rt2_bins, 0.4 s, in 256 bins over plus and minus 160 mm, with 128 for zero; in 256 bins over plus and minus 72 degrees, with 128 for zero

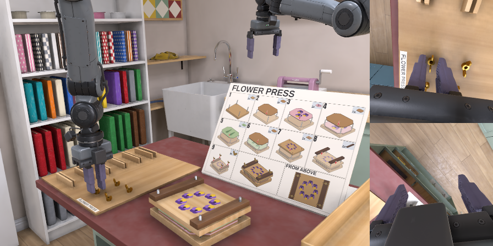R 662 -126 1200, 16 -3 -99, -2 -100 3, 94. L 377 521 891, 0 0 -100, 48 -88 0, 21. Base. Camera -509 491 1286, 94 -24 -26, -26 -96 -4

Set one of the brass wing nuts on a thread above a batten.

0 128 128 128 128 128 128 0 128 128 128 128 128 128 255 128 128 128
